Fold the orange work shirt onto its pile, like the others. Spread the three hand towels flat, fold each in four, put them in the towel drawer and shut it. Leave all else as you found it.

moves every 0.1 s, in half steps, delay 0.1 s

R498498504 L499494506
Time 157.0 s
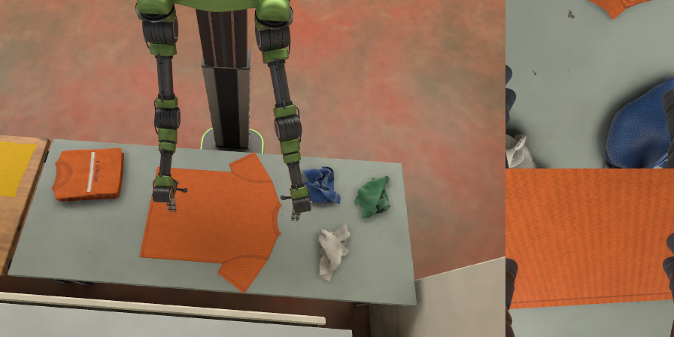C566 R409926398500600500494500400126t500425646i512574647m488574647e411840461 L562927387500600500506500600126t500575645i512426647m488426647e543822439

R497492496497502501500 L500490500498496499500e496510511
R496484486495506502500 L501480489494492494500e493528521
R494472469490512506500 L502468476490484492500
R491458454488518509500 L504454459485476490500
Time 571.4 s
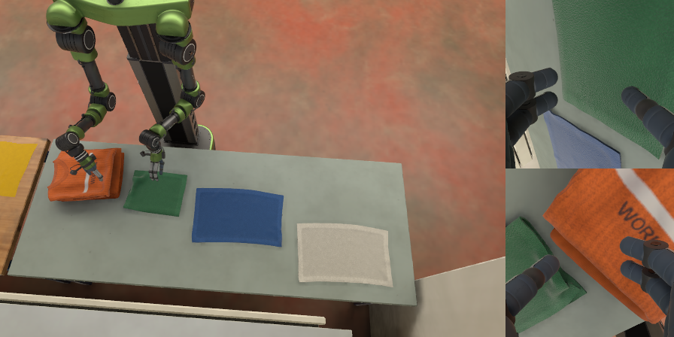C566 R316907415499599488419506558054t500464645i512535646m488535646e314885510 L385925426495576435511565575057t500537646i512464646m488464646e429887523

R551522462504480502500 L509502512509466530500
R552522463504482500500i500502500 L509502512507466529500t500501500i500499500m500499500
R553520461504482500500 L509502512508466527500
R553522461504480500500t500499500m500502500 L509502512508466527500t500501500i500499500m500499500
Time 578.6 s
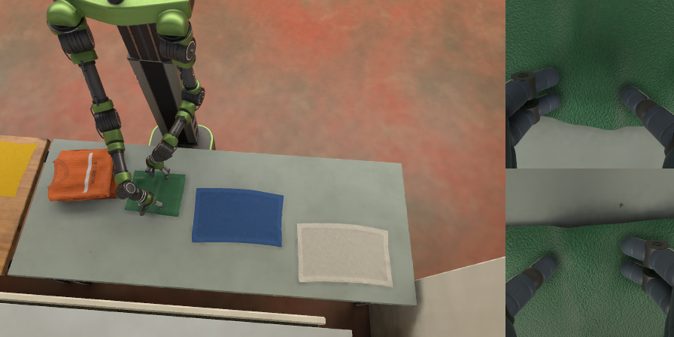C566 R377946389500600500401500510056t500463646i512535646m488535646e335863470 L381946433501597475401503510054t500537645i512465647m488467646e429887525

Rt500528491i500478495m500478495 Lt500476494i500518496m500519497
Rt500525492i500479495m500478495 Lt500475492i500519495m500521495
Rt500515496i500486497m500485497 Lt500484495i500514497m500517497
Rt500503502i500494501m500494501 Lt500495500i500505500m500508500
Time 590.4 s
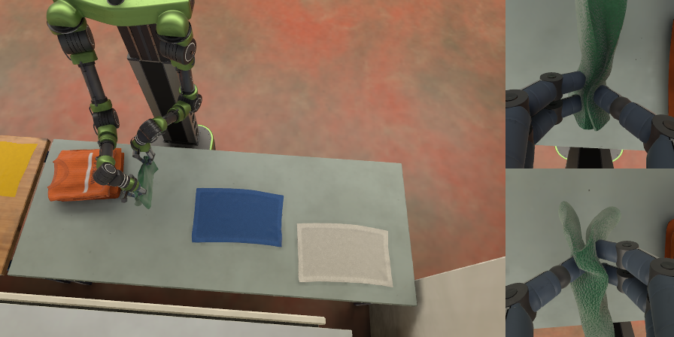C566 R367899391501600500401501510005t500490642i512511645m488512645e330868474 L371899434499595469400502510006t500511643i512488645m488488645e425887516

R442496507 L442496510488500505500
R456496506 L455498507491500504500
R475498504 L475498504
L489498503496500503500
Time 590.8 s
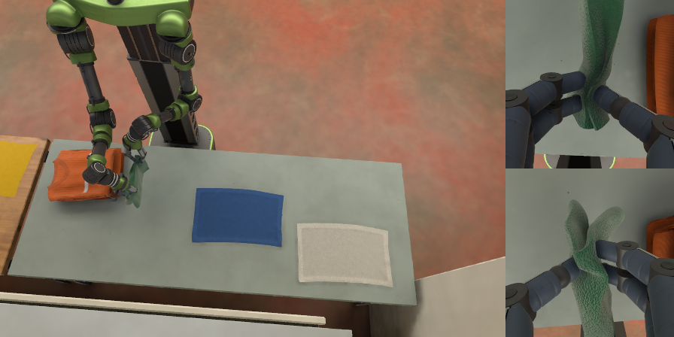C566 R358899392501600500401501510005t500490642i512511645m488512645e326869475 L363899435497593464400501510006t500511643i512488645m488489645e425887517

hold
hold
hold
R499500502
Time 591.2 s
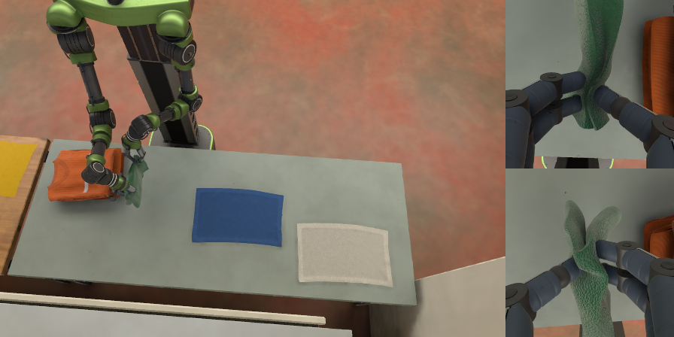C566 R358899392501600500401501510005t500490642i512511645m488512645e326869475 L362899435496593463400500510006t500511643i512488645m488489645e425887517

R499508502e501508498 L501508503e499508497
R499524502e501524498 L501524503e499524497
R501542503e501540498 L501542503e498540499
R501552503e500548500 L499552502e500550500
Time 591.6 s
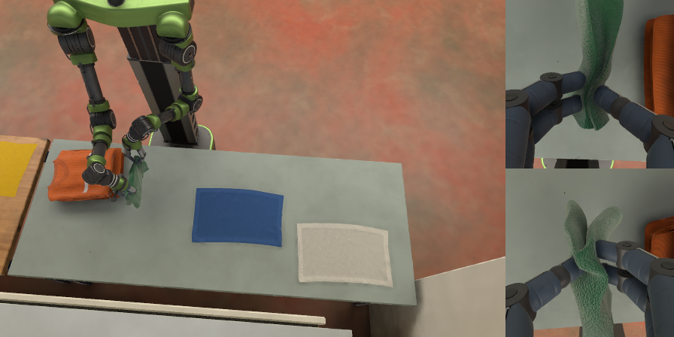C566 R358903392501600500401501510005t500490642i512511645m488512645e326873475 L362903435496593463400500510006t500511643i512488645m488489645e425891517

R499556502e500550500 L499556502e500550500
R499548502e501548498 L499550502e498550499
R499534502e500542496 L501534503e496546495
L501516503
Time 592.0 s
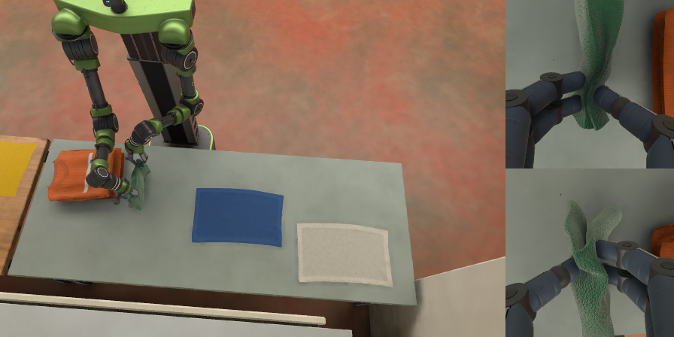C566 R358912392501600501401501510005t500490642i512511645m488512645e326882475 L362912435496593463400500510006t500511643i512488645m488489645e425899517

hold
hold
hold
hold
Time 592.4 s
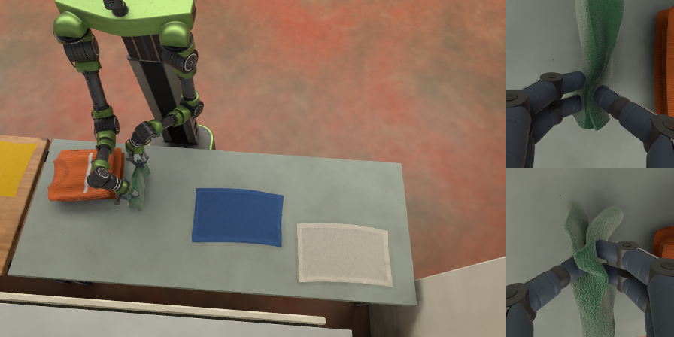C566 R358913392501600500401501510005t500490642i512511645m488512645e326883475 L362913435496593463400500510006t500511643i512488645m488489645e425901517

hold
R509506500499500502500 L508506502501500503500
R521512500500500504500 L518512501500502504500
R534522500500500509500 L531524501501502507500
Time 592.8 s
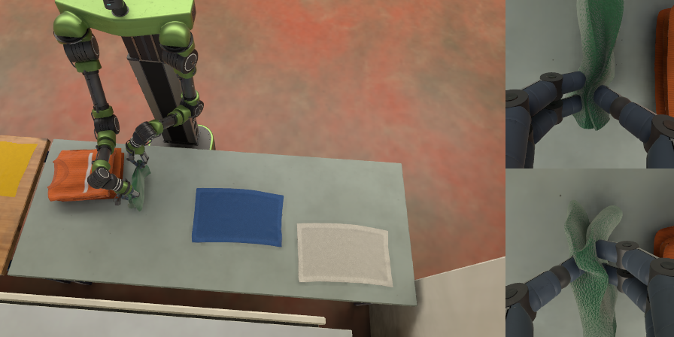C566 R359914392500600500401500510005t500490642i512511645m488512645e327883475 L364914435495593463400499510006t500511643i512488645m488489645e426901518

R544530499500500512500 L541532500500502509500
R549536497500500513500 L547536498500500513500t500480490
R549538497500500513500 L548538499500500513500
R549538497500500513500 L548540499501500514500
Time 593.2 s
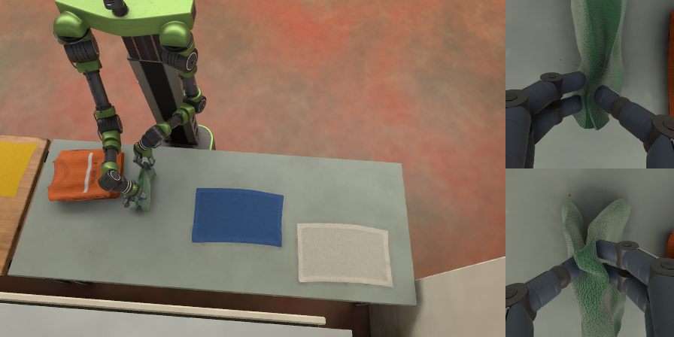C566 R367920391492600501401492510005t500490642i512511645m488512645e332881474 L371920434488592464401492510006t500511643i512488645m488489645e430901526

R548540496500500513500 L547542498501500514500i500515493
R547540498500500513500t500518491 L548542496501500514500m500516493
R547540498500500513500 L548542496501500514500
R548540496501500514500 L548540496500500513500
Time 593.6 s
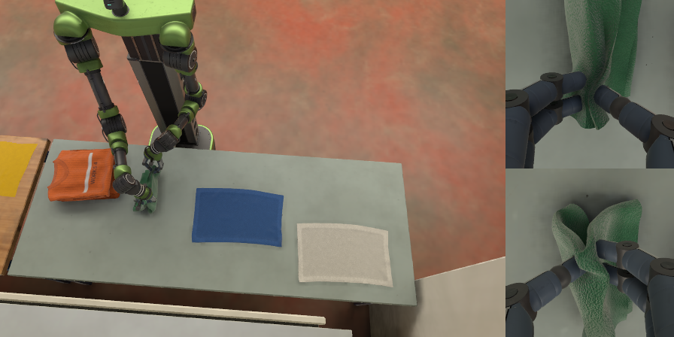C566 R375928390483599501402483510004t500490642i512512645m488512645e338878472 L380928433480591465402483510006t500511643i512489644m488489645e430900532

R548538496501500514500 L548538499500500513500
R550536496501500514500 L549538497501500514500
R550536496500500513500 L549536497501500514500
R552534497500500513500 L552536497501500514500
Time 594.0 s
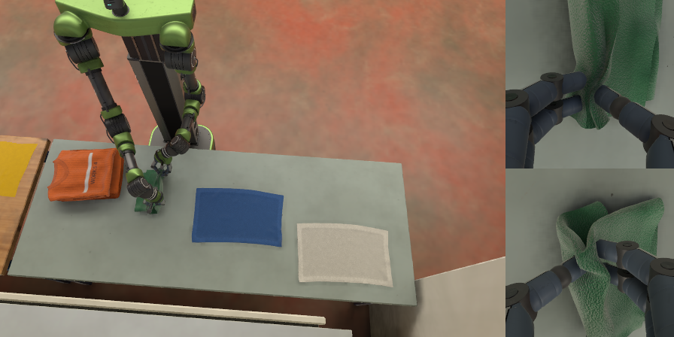C566 R384935389474596503404474510004t500491642i512512645m488513646e345872468 L388935432472589465404474510006t500511643i512489644m488489644e428899535

R551534498500500513500t500518491m500482492 L551534498501500514500
R542526498500500512500 L542528498500498512500i500515494
R532520499500500509500i500483492 L530520498501498510500
L518512501
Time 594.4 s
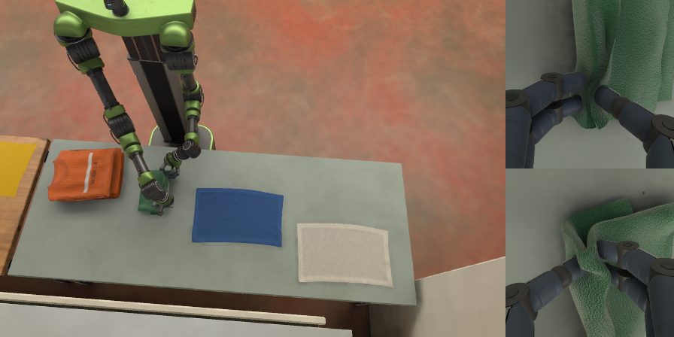C566 R392940388466594503406466509004t500491642i512512645m488513646e354860462 L396940431465587466406466510005t500511643i512489644m488489644e425899535

hold
hold
hold
R499498502
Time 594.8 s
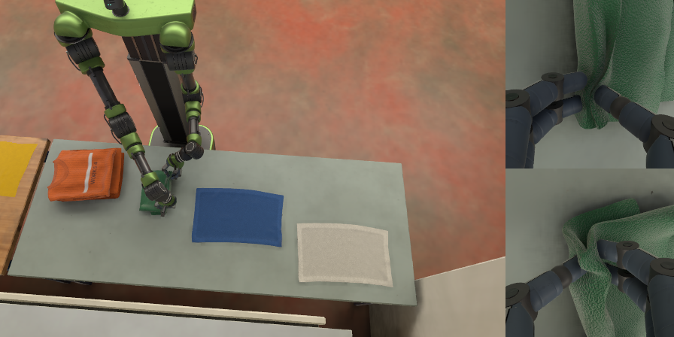C566 R393941388466594503407466510004t500491642i512512645m488513646e355859461 L397941431464587466407465509005t500512643i512489645m488489644e425899535

hold
hold
R504500500t500513494i500487494m500486494 L506502501499500497500t500484492i500510495m500512495
R513502500499500497500t500502499i500496498m500495498 L513504500500500496500t500495498i500502499m500503499
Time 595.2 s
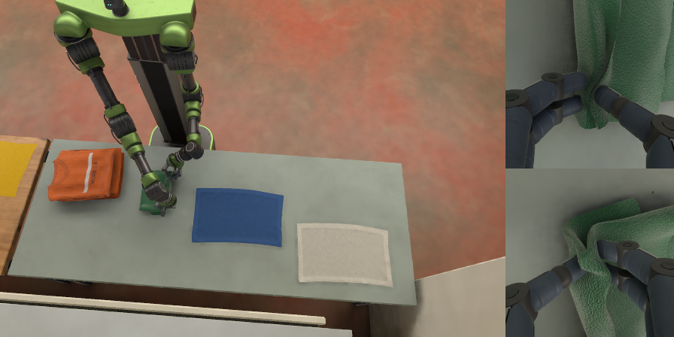C566 R394941388466594503407466509004t500491642i512512646m488513646e355858461 L398941431465587466407466509006t500512643i512489645m488489644e425899535

R522502501499500493500t500485503i500511501m500510500 L522504501499500493500t500513502i500487502m500487502
R527502501499500490500t500488504i500505501m500504501 L528504499500500491500t500509502i500493502m500493502
R530500500498500487500t500482503i500514501m500513500 L530500498498500487500t500516502i500485502m500485502
R531498501499500486500t500493502i500505501m500505501e512458482 L533498498499500486500t500507501i500495501m500495501
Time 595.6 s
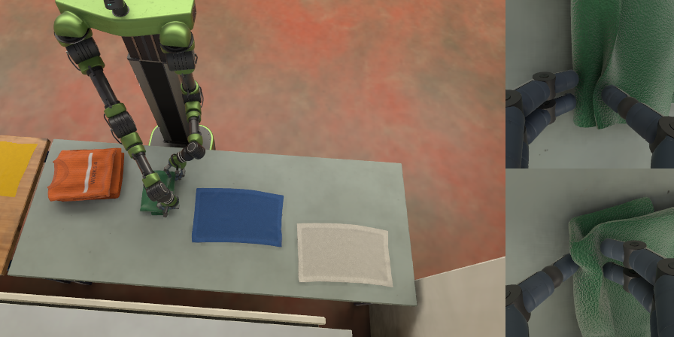C566 R398942388471596502405470510024t500479645i512519646m488519647e358852458 L403942431469589466405471510025t500522645i512480647m488480646e424900534

R534496500499500481500t500490500i500511500m500511500e507472488 L535496499498500483500t500510500i500489500m500489500
R534492500498500478500t500499500i500502500m500503500e499504497 L536494497497500480500t500501500i500498500m500498500
R531488501498500478500t500491500i500510500m500510500e487536516 L531486497498500478500t500508500i500490500m500491500
R527478501499500481500t500489500i500511500m500511500e482548524 L528478499497500480500t500510500i500489500m500489500
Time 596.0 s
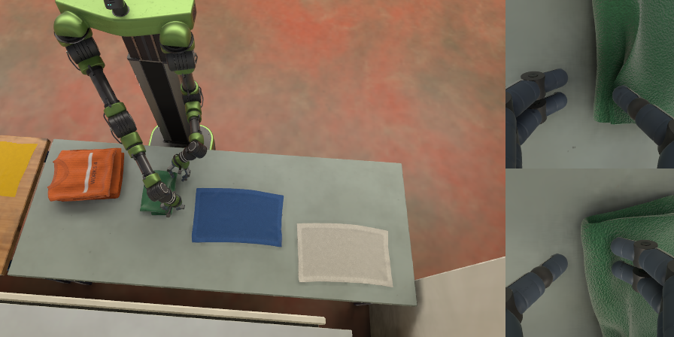C566 R405941387482598502402482510039t500471646i512527647m488528647e358851458 L409941430479591465402482510040t500529646i512472647m488472647e424899533

R515460501498500483500i500511500e476562528 L516460500499500481500m500490500
R503444504498500483500e468568533 L504446502498500483500
R485434506497500480500 L487434502499500481500
R472430505497500480500 L474430506497500480500
